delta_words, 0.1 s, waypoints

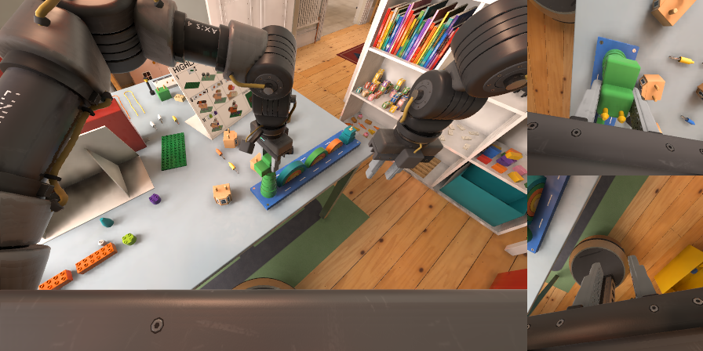R 282 391 280, -1 100 0, 100 0 -7, 36. L 17 443 356, 0 100 0, -61 0 80, 38. Base. Head 0 55. Camera 623, 0 82 57, 100 0 0

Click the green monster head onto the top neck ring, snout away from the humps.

R left 1 down 1 tipaway 0 L down 21 near 3 tipaway 0 close 38 B500500500 E496499
